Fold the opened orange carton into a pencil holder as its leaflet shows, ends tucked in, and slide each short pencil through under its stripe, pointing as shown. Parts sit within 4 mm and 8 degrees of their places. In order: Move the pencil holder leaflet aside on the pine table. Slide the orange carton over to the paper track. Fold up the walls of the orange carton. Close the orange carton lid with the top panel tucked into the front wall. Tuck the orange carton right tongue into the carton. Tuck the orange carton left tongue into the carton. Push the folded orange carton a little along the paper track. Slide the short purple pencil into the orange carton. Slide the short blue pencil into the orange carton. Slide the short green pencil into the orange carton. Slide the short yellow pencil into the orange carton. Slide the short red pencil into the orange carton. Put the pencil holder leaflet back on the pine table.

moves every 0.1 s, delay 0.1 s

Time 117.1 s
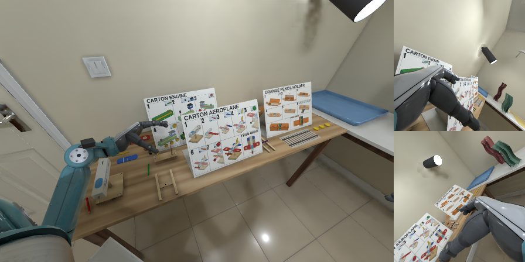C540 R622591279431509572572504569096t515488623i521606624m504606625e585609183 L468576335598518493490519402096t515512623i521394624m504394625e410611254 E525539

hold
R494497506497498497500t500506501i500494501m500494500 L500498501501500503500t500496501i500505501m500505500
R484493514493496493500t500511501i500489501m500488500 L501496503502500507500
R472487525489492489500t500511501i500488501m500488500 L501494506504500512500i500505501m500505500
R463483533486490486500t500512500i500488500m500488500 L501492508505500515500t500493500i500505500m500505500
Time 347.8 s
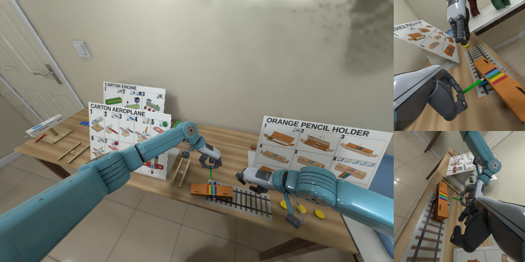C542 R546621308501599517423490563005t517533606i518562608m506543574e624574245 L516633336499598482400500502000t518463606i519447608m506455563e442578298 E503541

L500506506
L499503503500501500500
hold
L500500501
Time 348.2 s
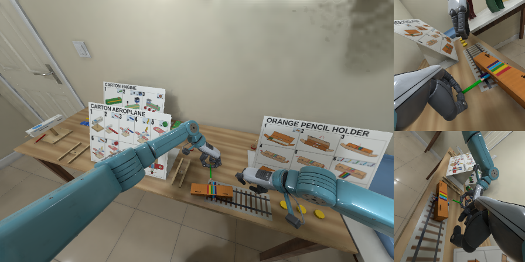C542 R546621308501599517423490563005t517533606i518562608m506543574e624574245 L516636339499598480400500507000t518463606i519447608m506455563e451576298 E503541

hold
hold
hold
R494504501503494498500 L501503500
R487508503506488495500 L501506500499501500500e510493501
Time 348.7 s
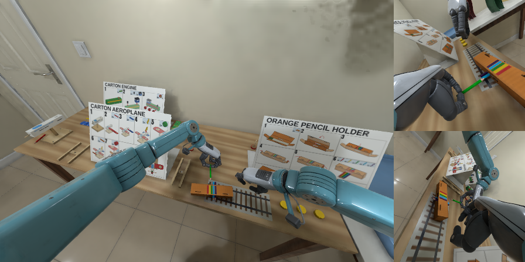C542 R546621308501599517423490563005t517533606i518562608m506543574e624574245 L516636339499598480400500507000t518463606i519447608m506455563e451575298 E503541

R479512504508481493500 L502507500498502500500e516491501
R475516504509476491500 L502507501e519493500
R473517504511474490500 L502507499498502500500e520495498
R475516504511475491500 L501505498e518495499
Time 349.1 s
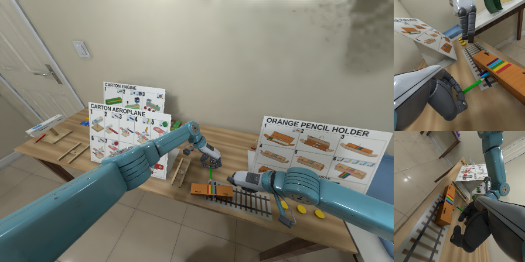C542 R539626310505596528409492541005t517533606i518562608m506543574e620579250 L517639339498598478400500509000t518463606i519447608m506455563e456573298 E503541

R481514503508480493500 L501504497e504499499
R487512503506486495500 L500502496e491503501
R492513501503492497500 L499501495e485505502
R497514500 L499501494e484505502
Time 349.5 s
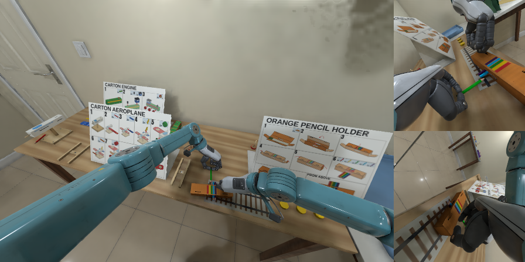C542 R530632312505591541401499512005t517533606i518562608m506543574e614582257 L517641338498597477401500511000t518463606i519447608m506455563e459572298 E503541

R500510500 L500501494e486504502
L500500494
L499500492
L499500488
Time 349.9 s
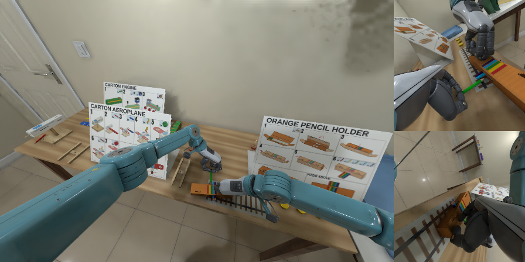C542 R529635312504590543400500509004t517533606i518561607m506543574e613583257 L517641335498597478401500510000t518463606i519447608m506455563e453574299 E503541

Rt501499500 L499500487
L499500487
L499500487
Ri499501501 L499500486
